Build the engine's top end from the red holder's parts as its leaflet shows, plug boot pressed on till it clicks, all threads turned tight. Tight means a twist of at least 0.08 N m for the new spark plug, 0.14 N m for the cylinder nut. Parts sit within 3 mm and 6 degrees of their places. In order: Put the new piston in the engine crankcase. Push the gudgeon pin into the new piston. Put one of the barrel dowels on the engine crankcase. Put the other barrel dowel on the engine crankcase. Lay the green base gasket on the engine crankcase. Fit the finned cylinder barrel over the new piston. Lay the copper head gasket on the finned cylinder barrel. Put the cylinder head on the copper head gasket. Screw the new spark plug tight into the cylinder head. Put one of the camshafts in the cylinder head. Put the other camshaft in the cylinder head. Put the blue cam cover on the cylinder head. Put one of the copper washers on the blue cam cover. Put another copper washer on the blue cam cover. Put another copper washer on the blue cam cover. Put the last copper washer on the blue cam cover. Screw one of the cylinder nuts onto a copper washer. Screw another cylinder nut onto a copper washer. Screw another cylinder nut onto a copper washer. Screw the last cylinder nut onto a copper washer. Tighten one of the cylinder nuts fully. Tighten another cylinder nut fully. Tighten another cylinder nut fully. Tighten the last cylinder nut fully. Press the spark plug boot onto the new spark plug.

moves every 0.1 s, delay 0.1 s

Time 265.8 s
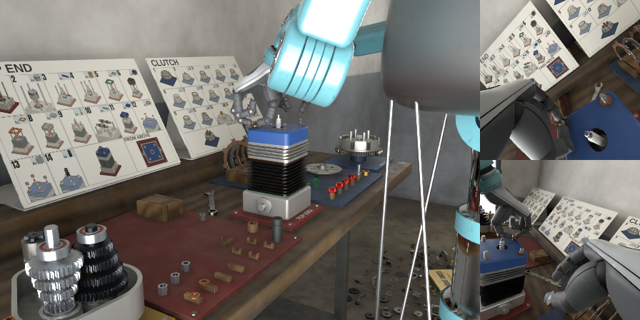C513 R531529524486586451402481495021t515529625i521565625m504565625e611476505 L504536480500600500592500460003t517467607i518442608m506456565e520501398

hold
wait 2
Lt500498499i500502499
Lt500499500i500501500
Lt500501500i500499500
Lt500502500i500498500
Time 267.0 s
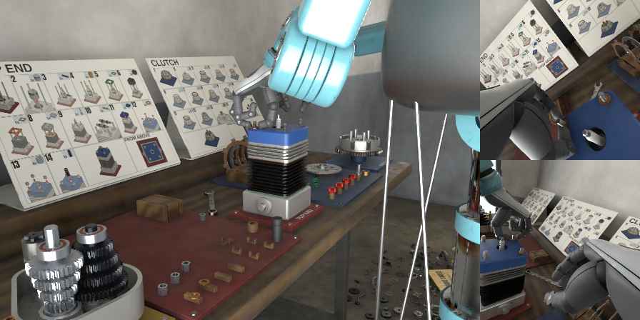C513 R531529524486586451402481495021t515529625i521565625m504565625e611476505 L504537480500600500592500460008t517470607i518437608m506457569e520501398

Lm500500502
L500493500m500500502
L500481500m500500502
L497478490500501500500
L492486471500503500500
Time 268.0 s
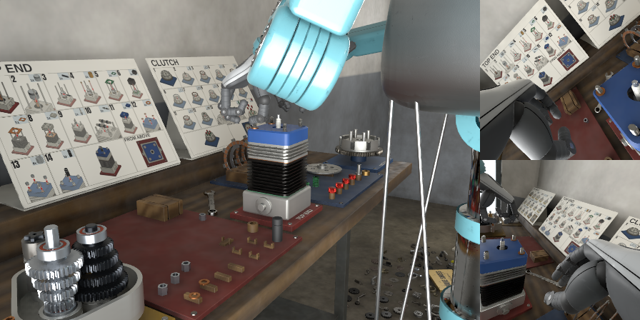C513 R531529524486586451402481495021t515529625i521565625m504565625e610476505 L498534456500600500588500452009t517470607i518437608m506457574e512497369

L488529457499505500500
L488529457500505500500
L489529457500505500500
L489529458500505500500
L488529458500505500500e493473470
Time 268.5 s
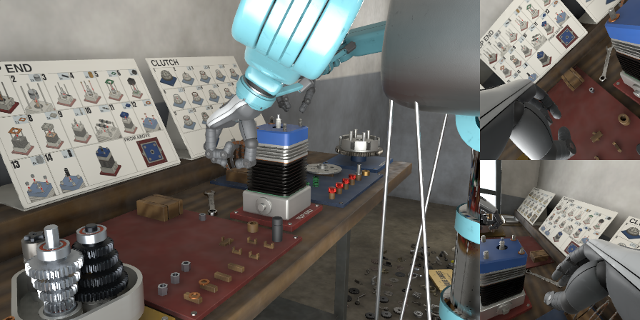C513 R531529524486586451402481495021t515529625i521565625m504565625e610476505 L492550433500600500583500444009t517470607i518437608m506457574e510485346

L488529457500505500500
L489529457500505500500
L489527459500504500500
L490526462500504500500
L491522468500504500500
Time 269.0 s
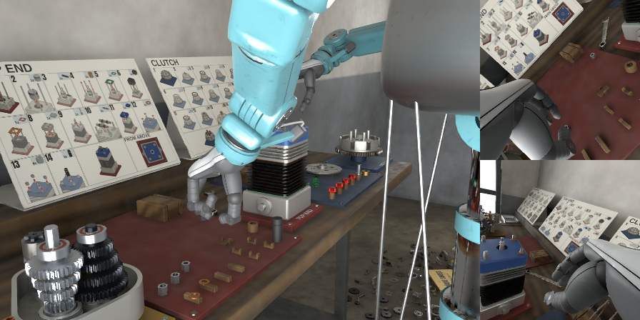C513 R531529524486586451402481495021t515529625i521565625m504565625e611476505 L486565410500600500577500437009t517470607i518437608m506457574e509474335

L493517475500503500500
L496511483
L499505492
L500501499
hold
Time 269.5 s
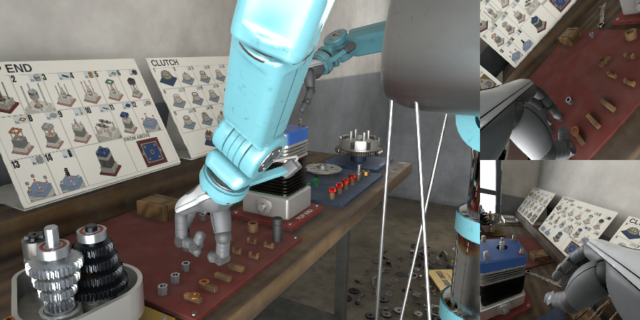C513 R531529524486586451402481495021t515529625i521565625m504565625e611476505 L484571401500600500575500434009t517470607i518437608m506457574e512473332

hold
L499511500
L498522500
L499524500
L500519500
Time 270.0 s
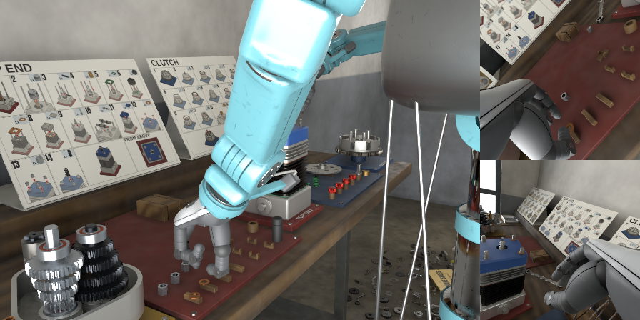C513 R531529524486586451402481495021t515529625i521565625m504565625e611476505 L483579401500600500575500434009t517470607i518437608m506457574e515479335

L500511500
L500504500
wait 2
Lt500495500i500505500
hold
L500500500i501505500
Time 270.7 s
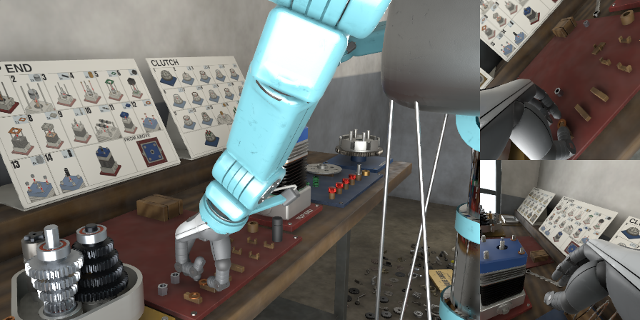C513 R531529524486586451402481495021t515529625i521565625m504565625e611476505 L483581401500600500575500434006t517468606i518439608m506457574e516481337

Li501505500
L499500500t501502500i501502499
Lt501499499i501503498m500500498
Lt501496497i501505496m500500497
Lm500500497
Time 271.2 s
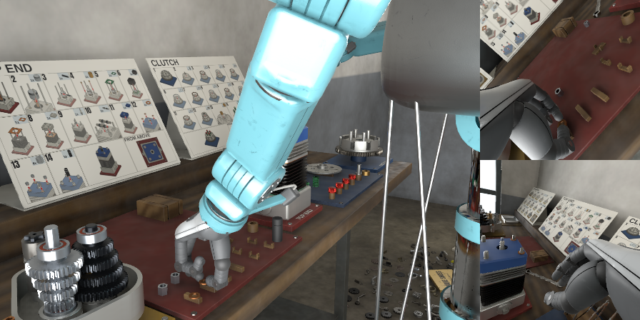C513 R531529524486586451402481495021t515529625i521565625m504565625e610476505 L483581401500600500575500434003t518467606i519442608m506457573e516481337

L500501500t500494498i500505498m500500497
Lm500500497
Lt500495498i501506498m500500497
Lm500500497
hold
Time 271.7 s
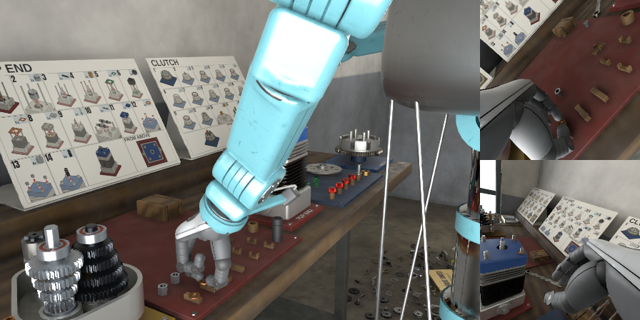C513 R531529524486586451402481495021t515529625i521565625m504565625e611476505 L483581401500600500575500434003t518467606i519442608m507457569e516481337

Lm500500497
L500501500
Lm500500497
hold
L500495501t500497498i500504498m500499499
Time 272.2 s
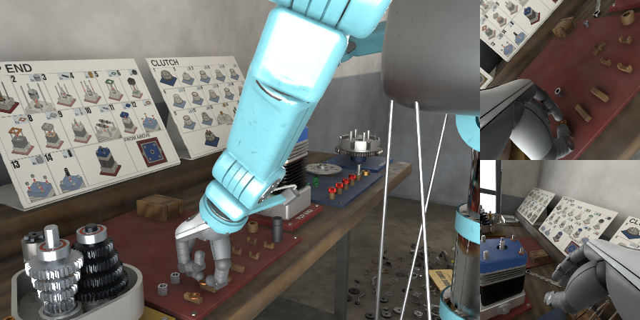C513 R531529524486586451402481495021t515529625i521565625m504565625e610476505 L483581401500600500575500434003t518467606i519442608m507457564e516481337

L501484503
L505473510500501500500m500499502
L511468519
L516466528
L519466533
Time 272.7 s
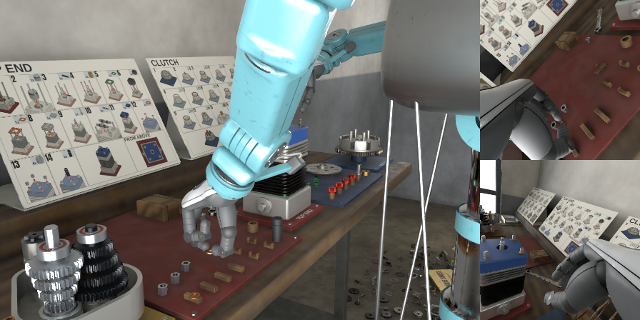C513 R531529524486586451402481495021t515529625i521565625m504565625e610476505 L487568409500600500575500433003t518467606i518442608m507456566e511475334

L519466536
L519465537500501500500e492507512
L520466536e493510515
L519466536
L519466536
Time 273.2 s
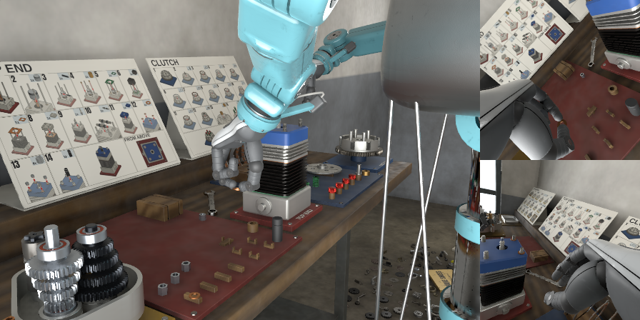C513 R531529524486586451402482495021t515529625i521565625m504565625e611476505 L498549428500600500574500433003t518467606i518442608m507455566e508480341

L519466536
L520466535500501500500
L520466536t500495497i501505498
L519466536
L519466536t500494497m500500498
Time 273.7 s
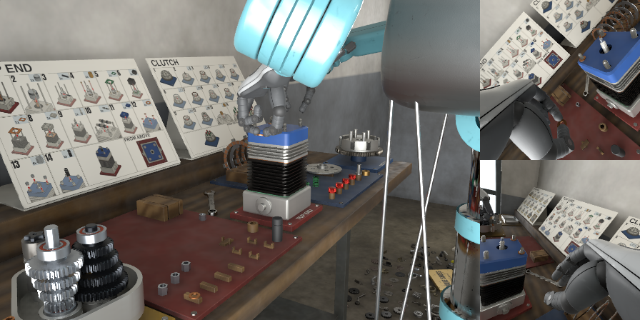C513 R531529524486586451402482495021t515529625i521565625m504565625e611476505 L508530447500600500574500432003t518467606i518442608m507455566e512493360

L520471538e507519553
L522479541500501500500e509515556
L523493543e514512553
L524508544
L523517541
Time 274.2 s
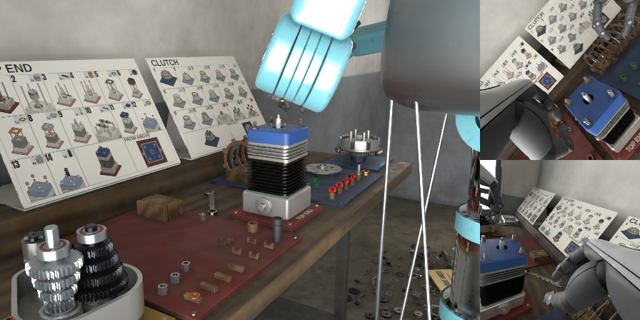C513 R531529524486586451402481495021t515529625i521565625m504565625e611476505 L520523470500600499573500432003t517466606i518442608m507456564e518501388

L521520537i501506497m500499499
L517519531501501500500
L513516525
L508511516
L504505506
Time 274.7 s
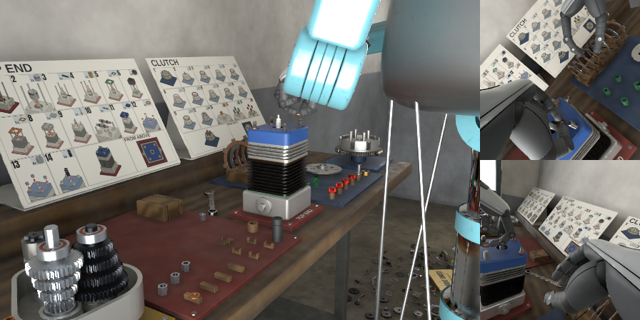C513 R531529524486586451402482495021t515529625i521565625m504565625e611476505 L529532485500600499572500431003t517466606i518442608m507455563e526502400

L501501501
hold
hold
L500501500
L500503499
L500505499
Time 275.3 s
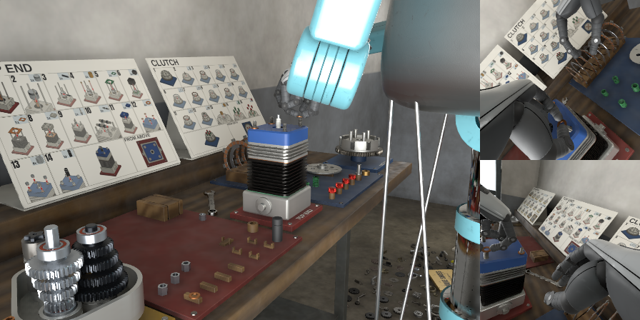C513 R531529524486586451402481495021t515529625i521565625m504565625e611476505 L529533485500600500572500431003t517466606i518442608m507455563e526503400

L500506499
L500506500
L500505500
L500505500
L500505500
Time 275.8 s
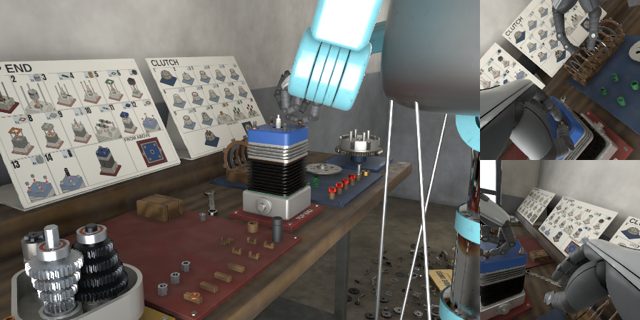C513 R531529524486586451402481495021t515529625i521565625m504565625e611476505 L529536485500600500572500431003t517466606i518442608m507455563e527503399

L500504500
hold
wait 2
Lt500497499i500503499
Lt501500500i500501500
Lt500501500i500499500
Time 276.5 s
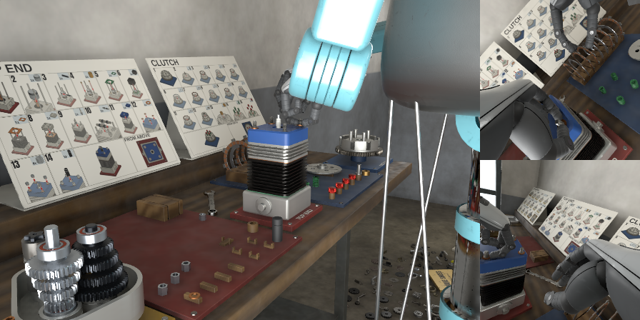C513 R531529524486586451402481495021t515529625i521565625m504565625e611476505 L529537485500600500572500431004t518467607i518442608m507455563e527503399

Lt500502500i500498500
Lt500503500i500497500
Lt500503500i500495500m500501503
Lt500501500m500501506
hold
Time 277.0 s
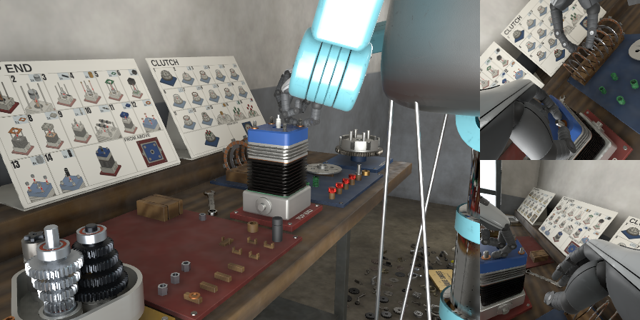C513 R531529524486586451402481495021t515529625i521565625m504565625e611476505 L529537485500600500572500431009t518470607i518437608m507456566e527503399

Lm500500506
L500499500m500501505
L500492500m500501505
L500481500e495498506
L495475491
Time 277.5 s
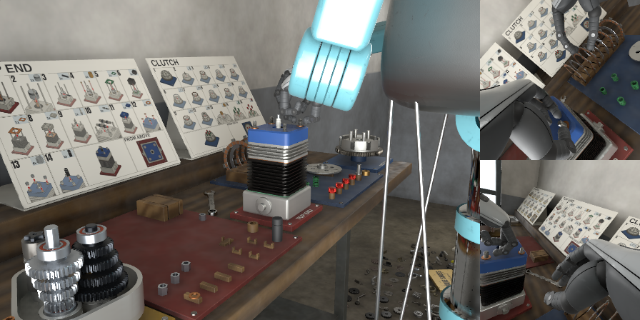C513 R531529524486586451402481495021t515529625i521565625m504565625e611476505 L529533485500600500572500431008t518470607i518436608m507457574e526503400

L487476476
L481483463
L478495456500499500500
L477507455
L477517457e482490447
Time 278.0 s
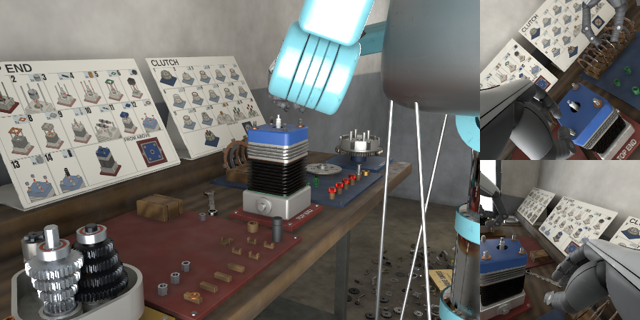C513 R531529524486586451402481495021t515529625i521565625m504565625e611476505 L519527466500600501573500432008t518470607i518436608m507457574e518502382

L478523458e483485447
L478526458499499500500e486481448
L479526458
L479525459
L478525459
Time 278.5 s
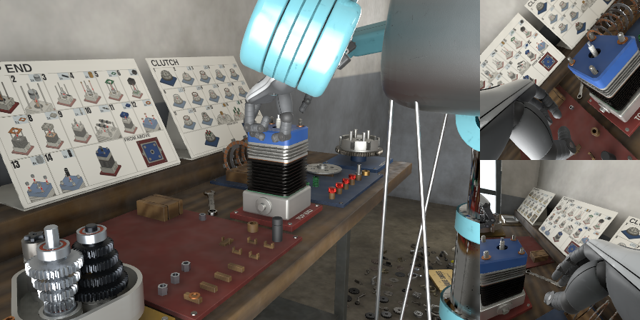C513 R531529524486586451402481495021t515529625i521565625m504565625e610476504 L508540444500600500573500432008t518470607i518436608m507457574e511491355

L478526458
L478526458500499500500
L479526459
L479526459e492473478
L478525458
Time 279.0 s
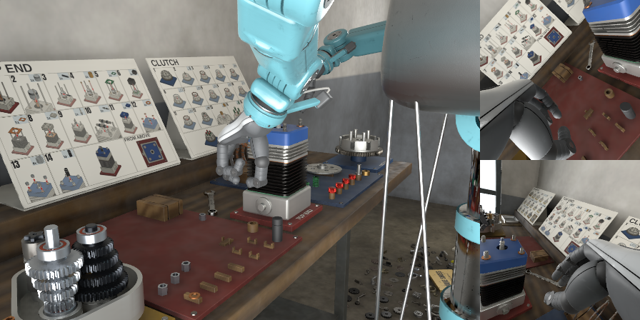C513 R531529524486586451402481495021t515529625i521565625m504565625e610476505 L496554421500600500574500433008t518469607i518436608m507457574e506475338

L478525458500499500500
L479525458
L480524460
L481523463
L483520468
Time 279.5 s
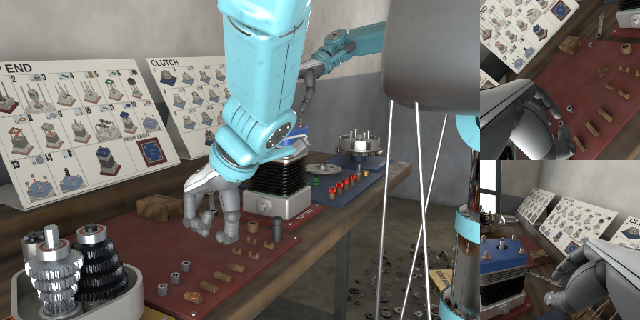C513 R531529524486586451402481495021t515529625i521565625m504565625e611476505 L485567399500600500574500433008t518469607i518436608m507457574e508468331

L487516475
L492510483
L496504493
hold
hold
